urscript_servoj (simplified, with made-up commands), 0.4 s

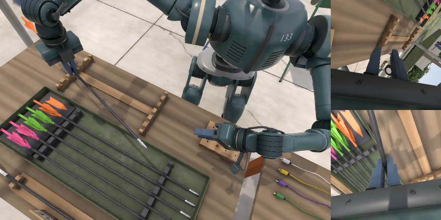R joints 32 114 -36 90 -70 88 -69, 291 -605 1018, 1 1 -100, -82 58 0, 7. L joints 66 13 -67 91 -81 66 -117, 404 -136 956, -24 -75 -62, 5 -65 76, 20. Torso joints 347. Base. Camera 664 -260 1517, -50 -1 -87, -17 98 9
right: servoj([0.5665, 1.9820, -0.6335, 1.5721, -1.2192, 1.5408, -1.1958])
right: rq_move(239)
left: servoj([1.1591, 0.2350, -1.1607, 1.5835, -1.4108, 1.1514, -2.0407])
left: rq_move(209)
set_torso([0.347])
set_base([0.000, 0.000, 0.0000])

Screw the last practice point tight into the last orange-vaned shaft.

right: servoj([0.4959, 2.0175, -0.6179, 1.5682, -1.1700, 1.5004, -0.6466])
right: rq_move(255)
left: servoj([1.4031, 0.2164, -1.4707, 1.7148, -1.6585, 1.4956, -1.9213])
set_base([0.000, 0.000, -0.0002])
